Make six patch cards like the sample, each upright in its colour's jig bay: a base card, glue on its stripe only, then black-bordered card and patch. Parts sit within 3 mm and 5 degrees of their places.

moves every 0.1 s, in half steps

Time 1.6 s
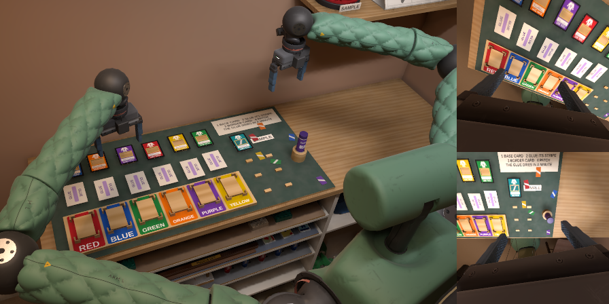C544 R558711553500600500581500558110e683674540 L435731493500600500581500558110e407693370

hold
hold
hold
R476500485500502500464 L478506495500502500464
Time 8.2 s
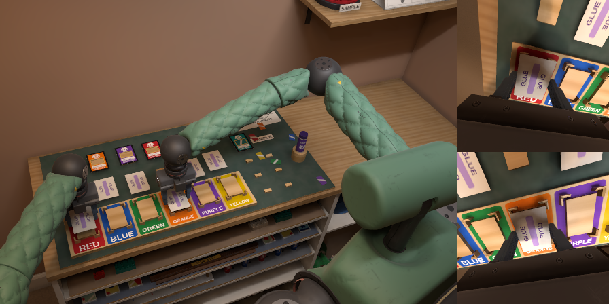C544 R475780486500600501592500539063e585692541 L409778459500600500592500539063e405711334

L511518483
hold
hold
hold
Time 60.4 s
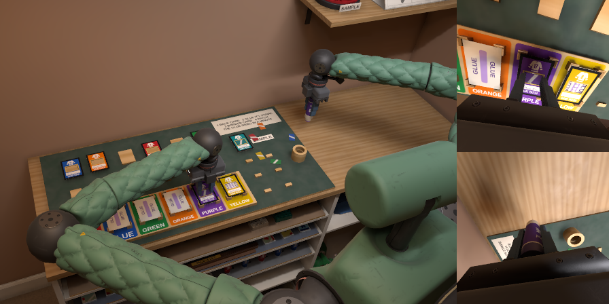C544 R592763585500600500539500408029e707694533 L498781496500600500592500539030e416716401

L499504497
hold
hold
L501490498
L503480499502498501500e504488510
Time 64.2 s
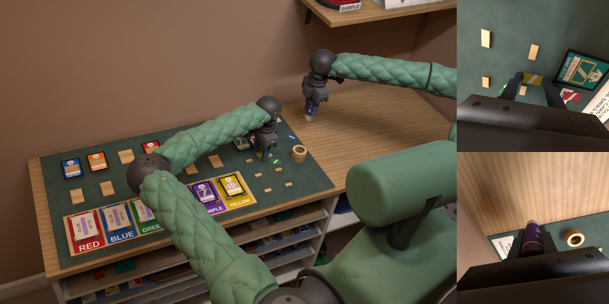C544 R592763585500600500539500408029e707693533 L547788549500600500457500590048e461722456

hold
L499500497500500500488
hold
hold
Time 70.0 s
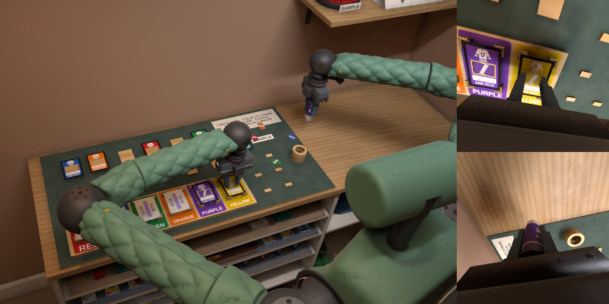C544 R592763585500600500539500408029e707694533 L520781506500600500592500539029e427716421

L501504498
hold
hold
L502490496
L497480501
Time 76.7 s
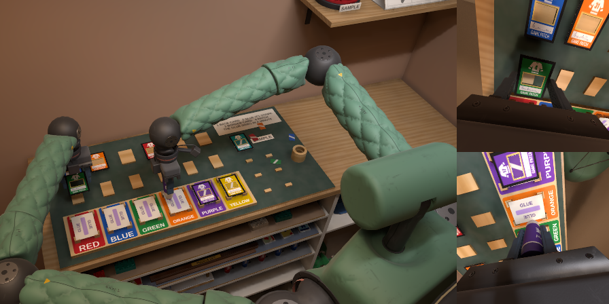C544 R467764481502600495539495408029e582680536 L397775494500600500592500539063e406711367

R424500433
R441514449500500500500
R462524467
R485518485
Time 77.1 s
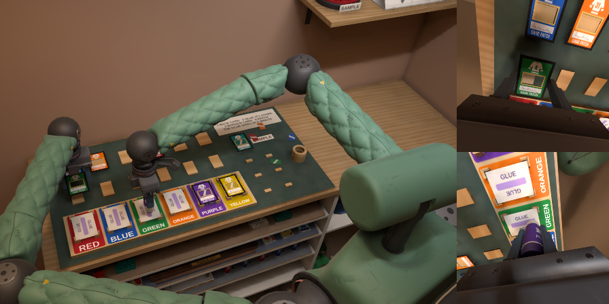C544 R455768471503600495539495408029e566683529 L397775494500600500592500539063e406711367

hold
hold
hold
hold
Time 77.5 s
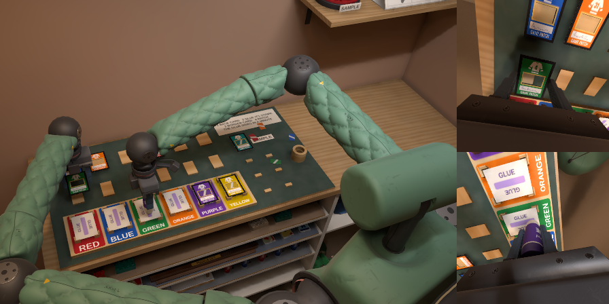C544 R455768471502600495539495408029e566684528 L397775494500600500592500539063e406711367

hold
R504498502
L504496502
R504496502
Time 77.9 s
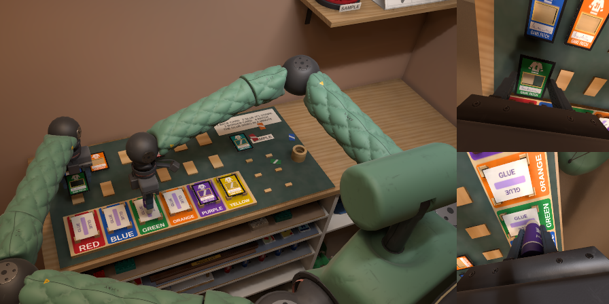C544 R455768472502600495539495408029e566684528 L397775494500600500592500539063e406711367

hold
hold
hold
R503504499
R503512499
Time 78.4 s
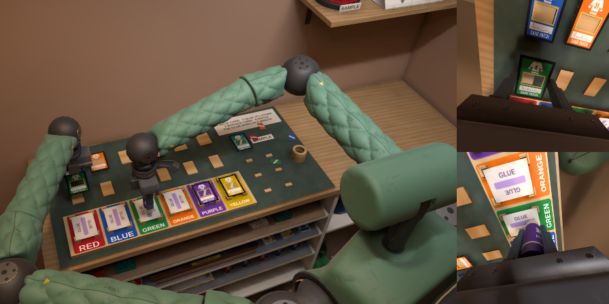C544 R455769472502600495539495408029e566684528 L397775494500600500592500539063e406711368

R503514499
R503510499
R504506500
hold
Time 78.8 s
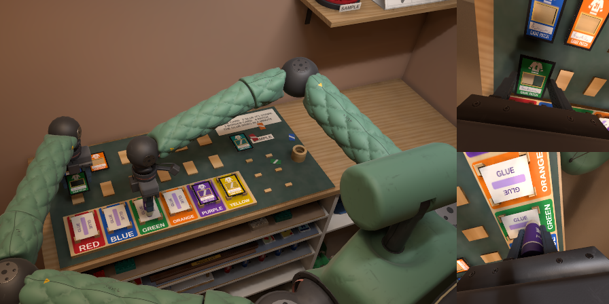C544 R455772472502600495539495408029e565686528 L397775494500600500592500539063e406711368

R500500504
R498500510
R495500517
R493500523
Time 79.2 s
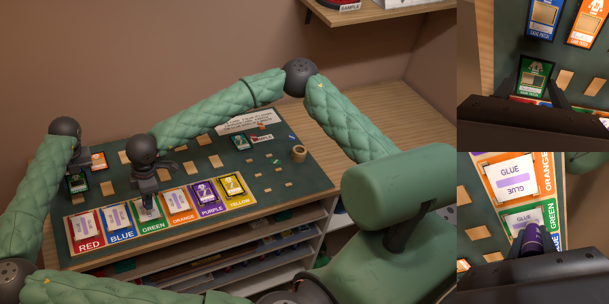C544 R454772474502600495539495408029e565687529 L397775494500600500592500539063e406711368

R494500526
R493500527
R491500527
R491498527
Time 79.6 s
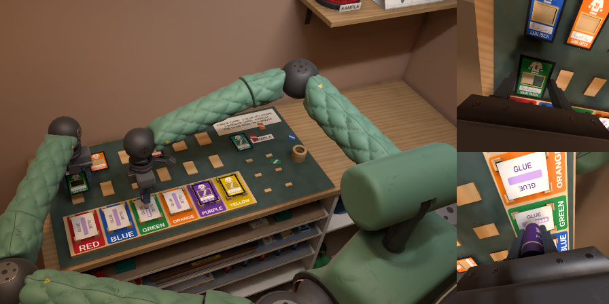C544 R452772480502600495539495408029e566688529 L397775494500600500592500539063e406711368

R492498525
R493498521e493514497
R496500514e490508493
R500498511
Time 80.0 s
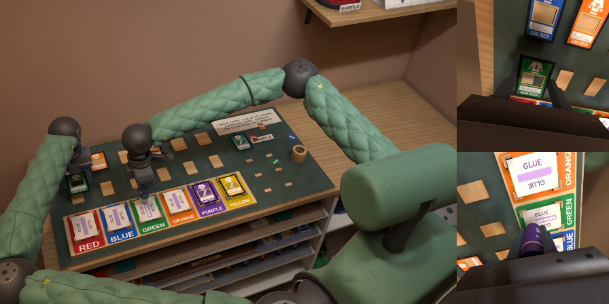C544 R450772484502600495539495408029e566688529 L397775494500600500592500539063e406712368

R502488505
R508478501
R542474494
R578478490
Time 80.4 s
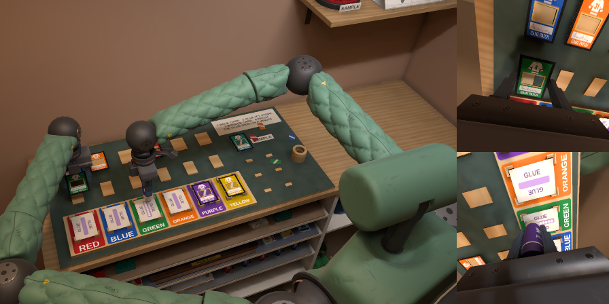C544 R456768484502600496539495408029e569685530 L397775494500600500592500539063e406712368

R601486488
R603494487
R588508487
R563516490
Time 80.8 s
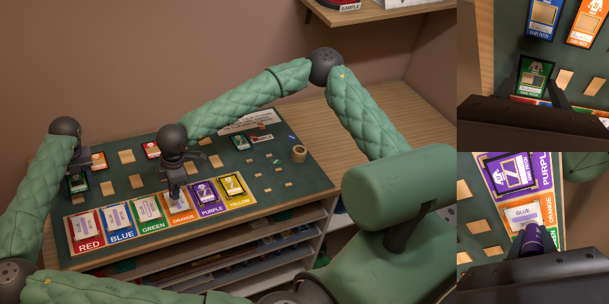C544 R475769481502600496539495408029e584682538 L397775494500600500592500539063e406712367

R531518494
R512514498
R503508499
R502502501
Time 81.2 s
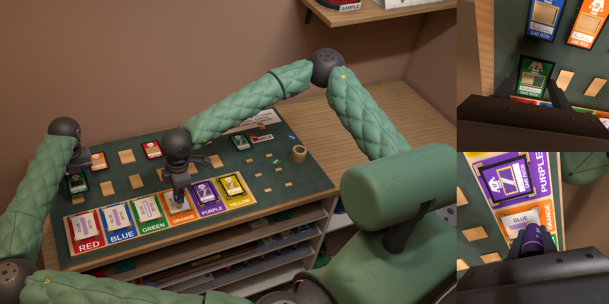C544 R477772481502600495539495408029e586684539 L397775494500600500592500539063e406712367

R500500504
R498500510
R495500517
R493500523
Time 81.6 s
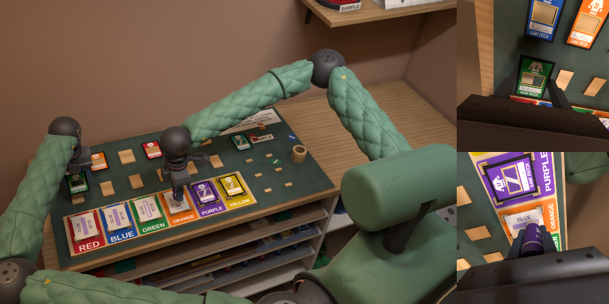C544 R476772484502600495539495408029e586684539 L397775494500600500592500539063e406712368

R491500527e492508499
R491500527
R491500527
R491500527
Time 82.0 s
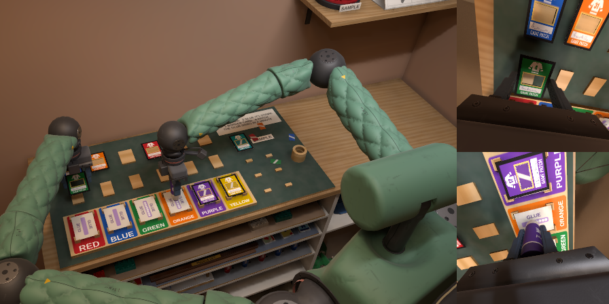C544 R474772489502600495539495408029e586684539 L397775494500600500592500539063e406712368

R492500525
R495500522 L507496499
R497500516 L530496491
R498498510 L555496484
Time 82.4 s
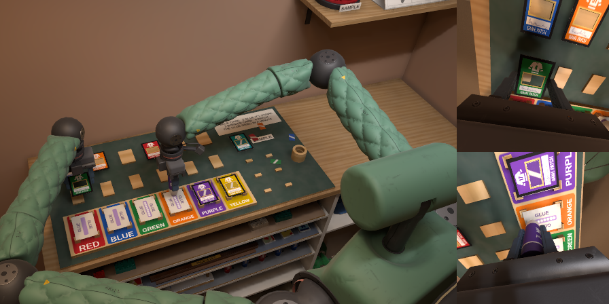C544 R472772494502600495539495408029e587685540 L401775493500600500592500539063e406712367

R501490503 L580496475
R506478500 L599498472
R524456504 L606498469e499502493
R548444509 L604498470e500504496
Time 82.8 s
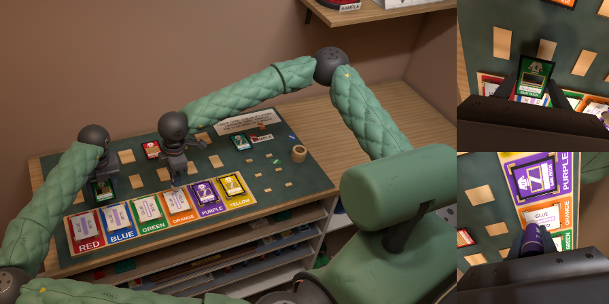C544 R475766495502600496539495408029e589683540 L421776487500600500592500539063e405711362

R577458517 L608498470e500508500
R595482522 L606500471e500506504
R607500525500500500500 L606504471e501506509
R602498526 L598500474
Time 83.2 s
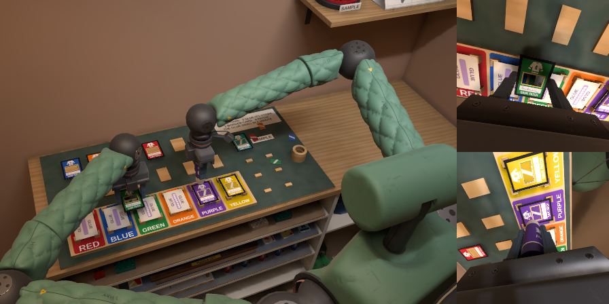C544 R496763500501600496539496408029e608680545 L444776481500600500592500539063e405711360

R603496524e590500518 L579510477
R603496524502500501500 L555520482
R601498523 L528514490
R605500523
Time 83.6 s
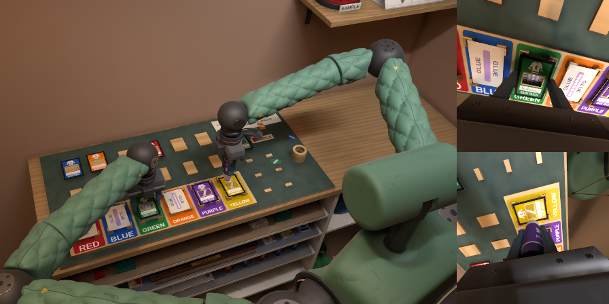C544 R515763504500600497539497408029e631679549 L453780477500600500592500539063e405713361

R605496525501500498500e601508503 L504498502
R605496525e600510499
R607498525e604514494
R605498523502500501500e607516489
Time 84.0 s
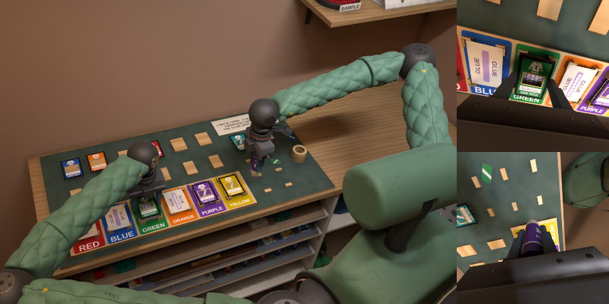C544 R541763510501600497539497408029e655681548 L453780478500600500592500539063e405713362

R603496524e611518484
R603498524e611522479
R603500524e609524474 L501498498
R603498524e605528468
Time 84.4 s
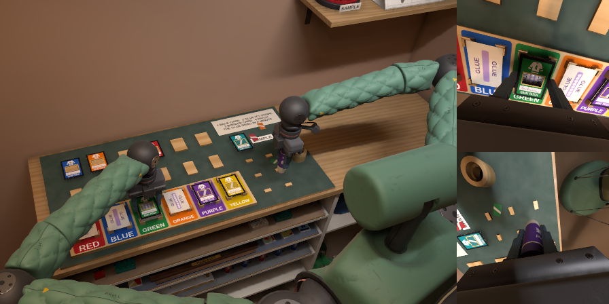C544 R563763516500600498539498408029e682685543 L453780478500600500592500539063e405713362

R603496524503500499500e607530463
R604496522e606532455
R605498523e609534448
R601498523
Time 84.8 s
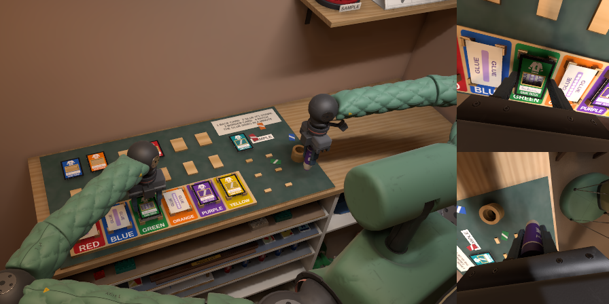C544 R586763521500600499539499408029e708692532 L454780478500600500592500539063e405713362

R601498523
R599498522502500501500
R585498519
R568496513
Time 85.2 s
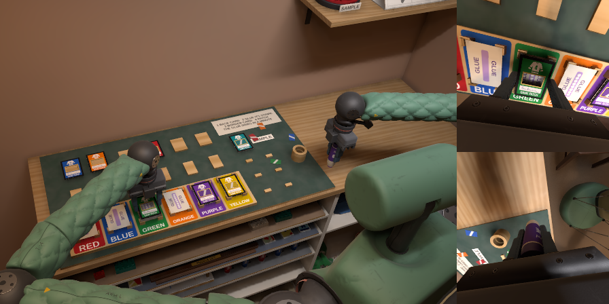C544 R606763526499600500539500408029e730702516 L454779478500600500592500539063e405713362

R538496507501500498500
hold
hold
hold
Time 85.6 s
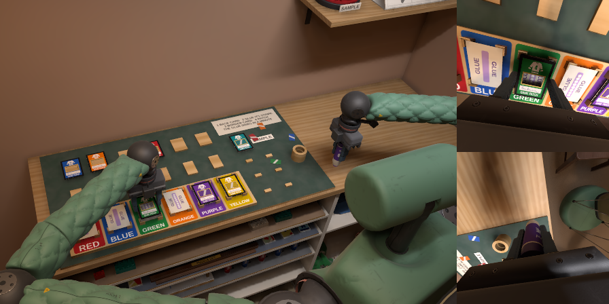C544 R609763527500600500539500408029e734705513 L453780478500600500592500539063e405713362

hold
hold
R500496496 L500496496
R498496495
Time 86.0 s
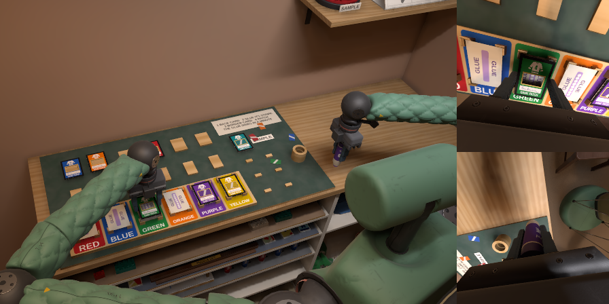C544 R609763527500600500539500408029e735705512 L454780478500600500592500539063e405713362

R498496495
hold
hold
L501500498
L499504497
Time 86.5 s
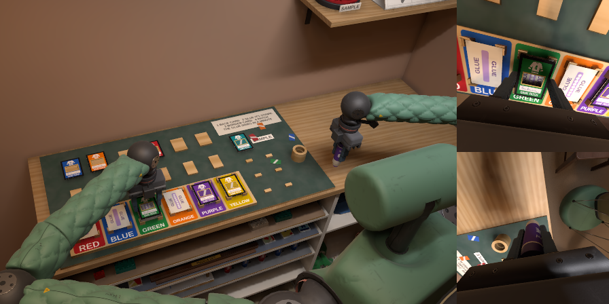C544 R609763527500600500539500408029e734705513 L454780478500600500592500539063e405713362

L499508497
L499508497
L499504497
L499502497502500501507
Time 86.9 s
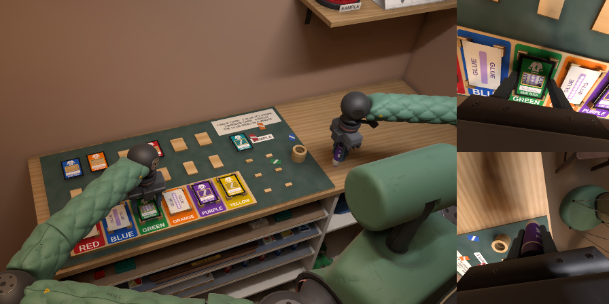C544 R609763527500600500539500408029e734705513 L453782478500600500592500539063e405714362

hold
hold
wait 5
L499500497
hold
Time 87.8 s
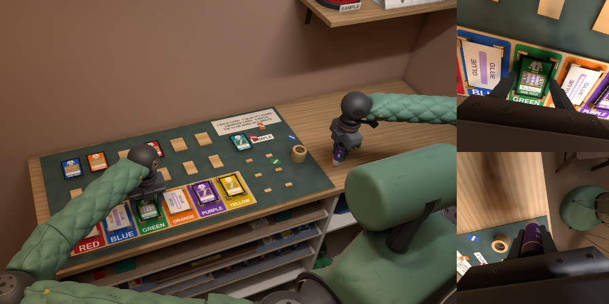C544 R609763527500600500539500408029e734705513 L453782478500600500592500539070e405714361

hold
hold
L501488498
L497476503
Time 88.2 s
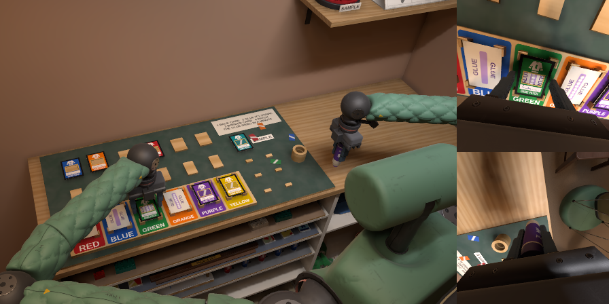C544 R609763527500600500539500408029e734705513 L453782478500600500592500539070e405714361

L475470522
L453470545500500500504
L436480564
L430492573
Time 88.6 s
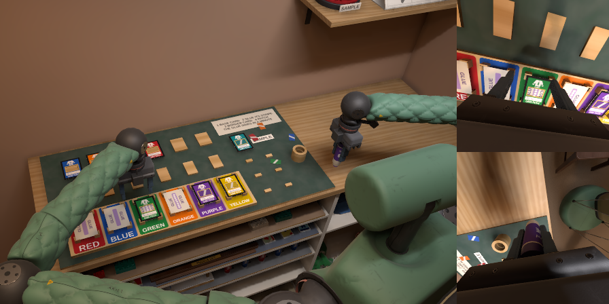C544 R609763527500600500539500408029e734705513 L443776489500600500592500539074e406713367

L427498576e511500561
L424498577e513496566
L425496575
L427496576
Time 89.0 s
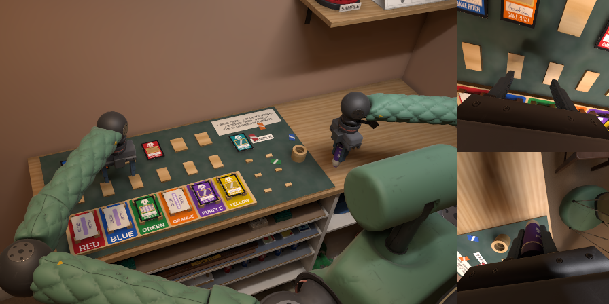C544 R609763527500600500539500408029e734705512 L426776506500600500592500539074e408712379

L424494577
L425498575
L424500577
L428504572
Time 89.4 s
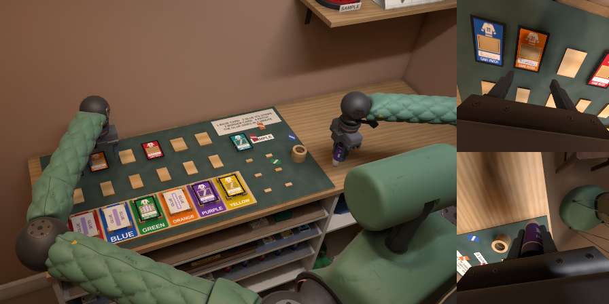C544 R609763527500600500539500408029e734705512 L410777523500600500592500539074e413713394

L447520554
L466532534
L484524513
hold
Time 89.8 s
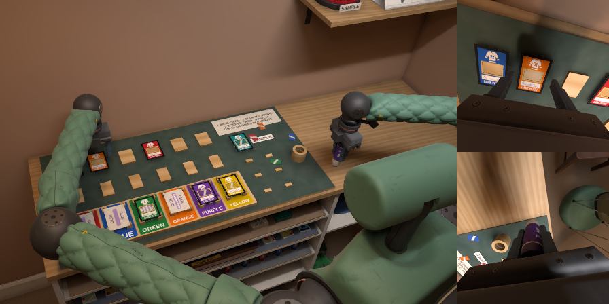C544 R608763527500600500539500408029e734705512 L404782530500600500592500539074e417716403

hold
hold
L499510497
L499520497
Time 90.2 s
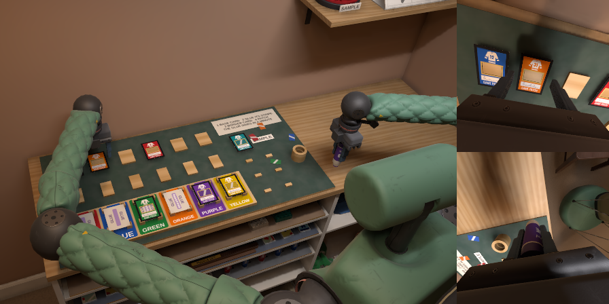C544 R609763527500600500539500408029e735705512 L404783530500600500592500539074e417716403

L500522496
L502516496
L502508496
L501500498501500498500
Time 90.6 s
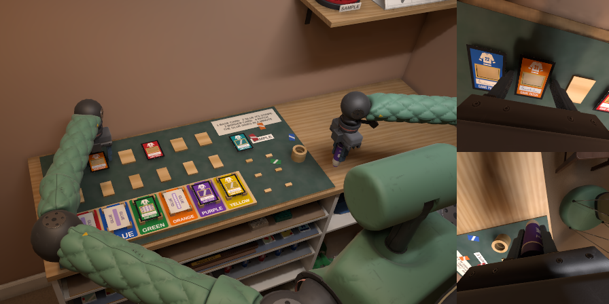C544 R609763527500600500539500408029e734705512 L404787530500600500592500539074e417718403

L499496497501500498487
hold
hold
hold
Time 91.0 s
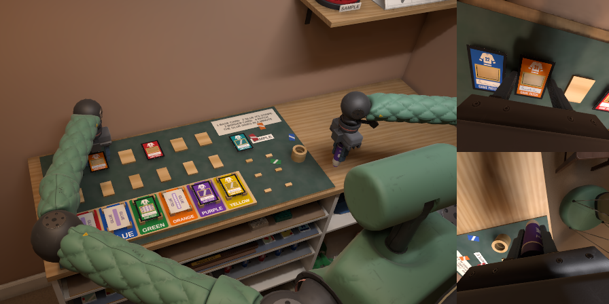C544 R609763527500600500539500408029e734705512 L404787530500600500592499539063e417718403

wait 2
L502490496
L504478495
L519454486
L539438475e494474489
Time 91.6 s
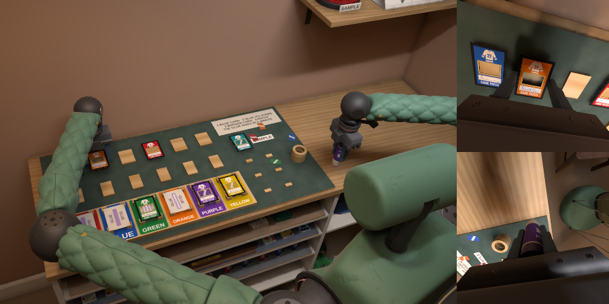C544 R609763527500600500539500408029e734705512 L406782529500600500592500539063e416716402

L565452458e487476473
L583480446
L595500440
L596498443
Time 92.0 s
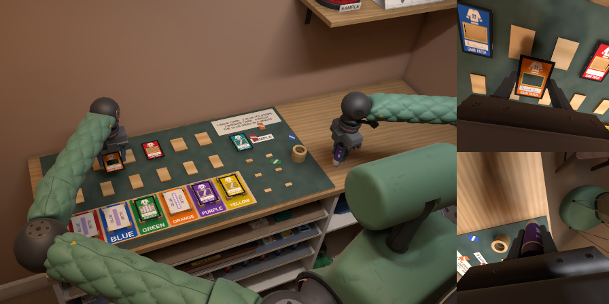C544 R609763526500600500539500408029e735705512 L422776519500600501592500539063e412712392

L594498442
L597498441
L597498441
L594498442e497502488
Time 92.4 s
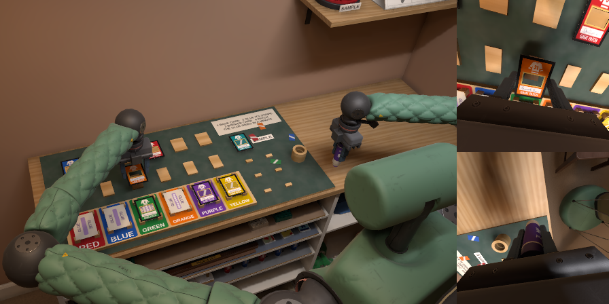C544 R609763527500600500539500408029e734705512 L440776508500600501592500539063e409713384

L594500442e497500488
L594500442
L597500441
L591500443
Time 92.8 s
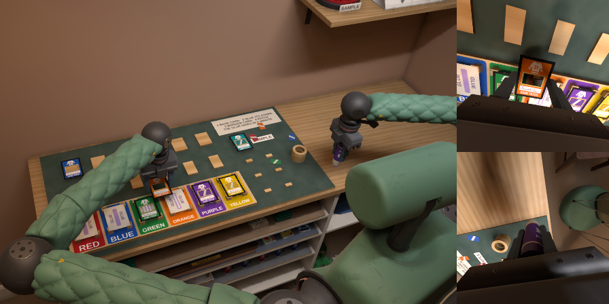C544 R609763527500600500539500408029e734704513 L461776496500600501592500539063e408712380

L573510455
L553520466
L525516482
hold
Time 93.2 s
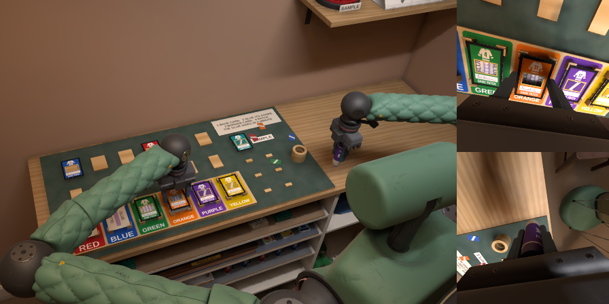C544 R609763527500600500539500408029e734704513 L475779487500600501592500539063e408715380

L501498498
hold
hold
hold
L499500497
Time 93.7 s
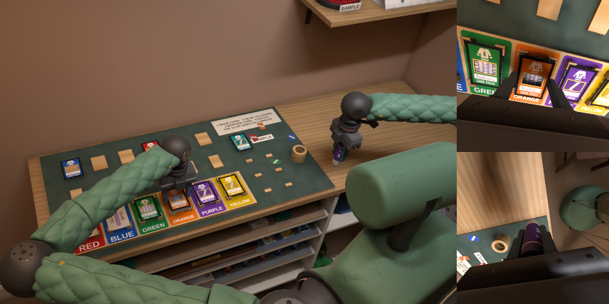C544 R609763527500600500539500408029e734704513 L476780487500600500592500539063e409715380

L499504497
L499506497
L499506497
L499506497
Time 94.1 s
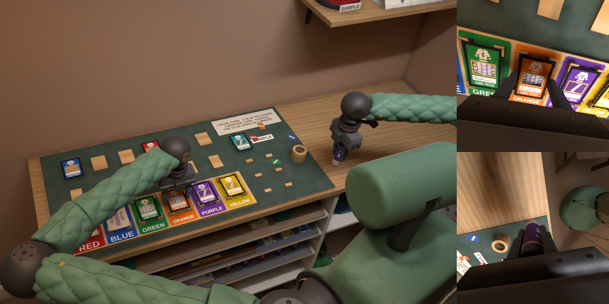C544 R609763527500600500539500408029e734704513 L475781487500600500592500539063e409716380

L499504497500500500507e502498510
hold
hold
hold
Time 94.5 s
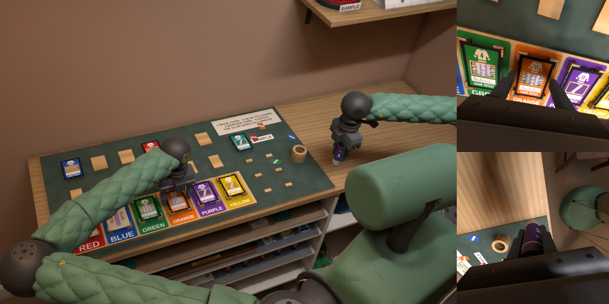C544 R609763527500600500539500408029e734705513 L475782487500600500592500539070e409715380

hold
hold
L501488498
L504478500
L528470516500504500500
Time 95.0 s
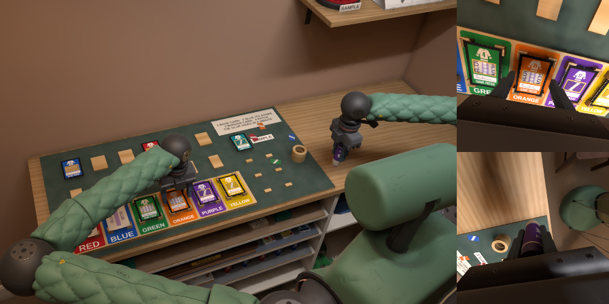C544 R609763527500600500539500408029e734705513 L476779488500600500592500539070e409714380

L556472532500508500478
L578482546500512500500
L585492551500514500500
L588496554500514500500e541504600
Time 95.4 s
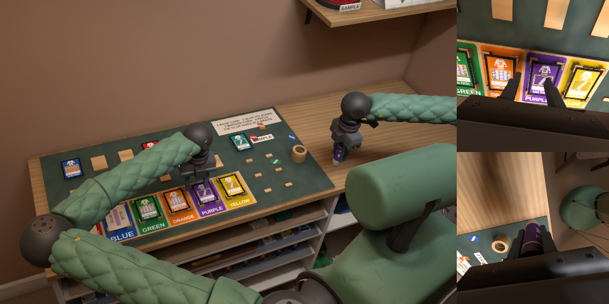C544 R609763527500600500539500408029e734705513 L493776498500600500595500530048e414713397

L588496554500514500500e545500599
L587496552502516501500e547502594
L587498552503516499500e553510592
L587496552501514498500e557508591
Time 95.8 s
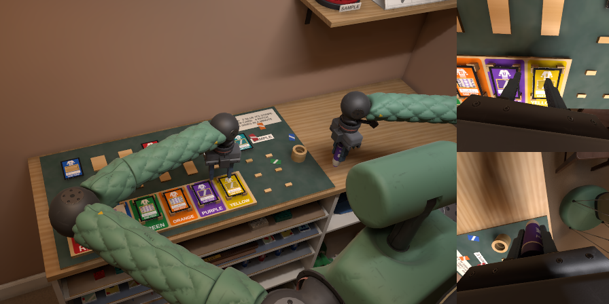C544 R609763527500600500539500408029e734703513 L512776511500600500598500519048e424713417

L587498552500514500500
L588498554500514500500
L586494554503514499500
L587496552503516499500
